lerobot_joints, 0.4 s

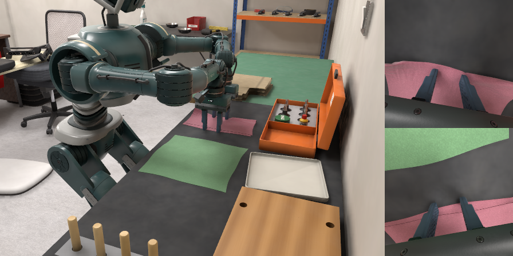R joints 92 9 -95 102 91 -85 4, 367 38 14, 0 -1 -100, -100 3 0, 40. L joints 84 51 -87 124 88 -85 -19, 365 156 15, 0 -10 -100, 100 -3 1, 40. Torso joints 263. Base. Camera 665 -967 494, -31 85 -42, 94 35 1
{"right_j1.pos": 92.4, "right_j2.pos": 9.3, "right_j3.pos": -95.5, "right_j4.pos": 101.5, "right_j5.pos": 91.4, "right_j6.pos": -85.0, "right_j7.pos": 4.0, "right_grip.pos": 36, "left_j1.pos": 84.3, "left_j2.pos": 51.2, "left_j3.pos": -87.0, "left_j4.pos": 124.4, "left_j5.pos": 87.6, "left_j6.pos": -85.3, "left_j7.pos": -18.6, "left_grip.pos": 37, "t1.pos": 263.3, "forward.pos": 0.0, "left.pos": 0.0, "turn_left.pos": 0.0}

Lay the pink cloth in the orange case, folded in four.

{"right_j1.pos": 92.4, "right_j2.pos": 9.0, "right_j3.pos": -95.7, "right_j4.pos": 101.3, "right_j5.pos": 91.5, "right_j6.pos": -85.2, "right_j7.pos": 4.5, "right_grip.pos": 27, "left_j1.pos": 84.1, "left_j2.pos": 51.1, "left_j3.pos": -87.2, "left_j4.pos": 124.2, "left_j5.pos": 87.9, "left_j6.pos": -85.4, "left_j7.pos": -19.2, "left_grip.pos": 27, "t1.pos": 262.3, "forward.pos": 0.0, "left.pos": -0.1, "turn_left.pos": 0.0}
